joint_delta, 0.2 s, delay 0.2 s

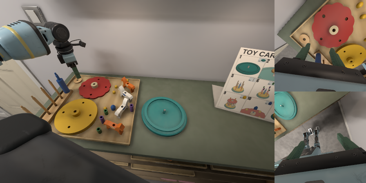R joints 144 55 -68 123 -47 115 -98, 300 -246 364, 0 0 -100, 0 -100 0, 110. L joints 123 69 -99 78 94 -90 -26, 510 534 116, 0 -1 -100, -56 -83 1, 66. Torso joints 425. Base. Head 23 46. Camera 179 31 484, 64 27 -72, 39 -92 0

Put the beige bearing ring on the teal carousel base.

R500500500501500500500500 L411427508266511572245500
